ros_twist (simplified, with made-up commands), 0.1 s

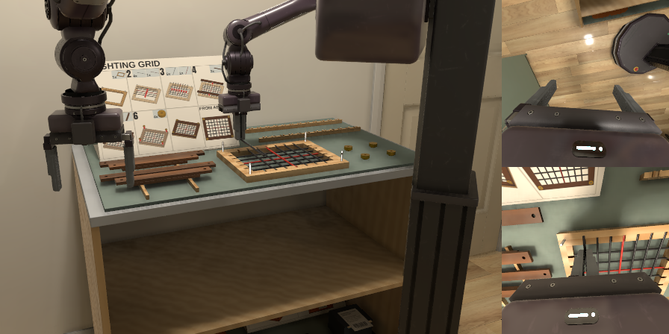R 443 -319 76, 0 0 -100, -73 -68 0, 4. L 450 329 162, 0 0 -100, -88 -47 0, 110. Base. Camera -87 990 463, 34 -88 -32, -94 -35 0

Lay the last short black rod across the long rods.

right_twist: {linear: {x: -0.028, y: 0.032, z: -0.057}, angular: {x: 0.00, y: 0.00, z: 0.00}}
right_gripper: {position: 0.000}
left_twist: {linear: {x: 0.000, y: 0.000, z: 0.000}, angular: {x: 0.00, y: 0.00, z: 0.00}}
left_gripper: {position: 0.110}
cmd_vel: {linear: {x: 0.000, y: 0.000}, angular: {z: 0.00}}
